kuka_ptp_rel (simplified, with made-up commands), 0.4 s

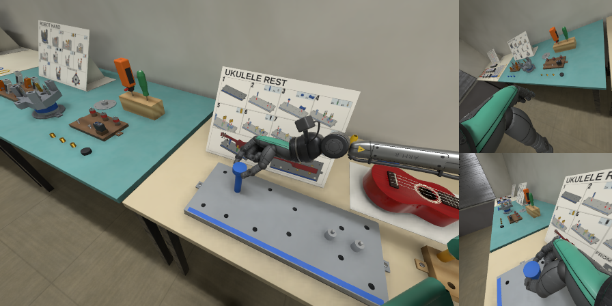R joints 87 91 -98 128 -77 19 -147, 434 -186 118, -3 74 -67, 100 4 0, 21, tips 17 21 124, 15 68 125, 7 45 63, -10 43 56, -22 42 51. L joints 4 90 36 109 89 -85 19, 447 419 325, 0 -1 -100, -100 0 0, 96, tips 15 12 123, 21 -106 124, 4 -106 125, -13 -107 122, -28 -104 102. Torso joints 239. Base. Head -20 36. Camera 138 -30 474, 68 -28 -68, -34 -94 4

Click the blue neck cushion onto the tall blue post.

R: PTP_REL {A1 -0.38, A2 -0.31, A3 -0.26, A4 -0.40, A5 0.32, A6 -0.49, A7 -0.68}
R: GRIP(5.6)
R: SET_thumb({thumb_x 0.5, thumb_y 3.0, thumb_z -1.0})
R: SET_index({index_x 0.6, index_y -3.7, index_z -2.0})
L: PTP_REL {A1 -0.04, A2 0.12, A3 -0.05, A4 -0.06, A5 0.06, A6 0.10, A7 0.01}
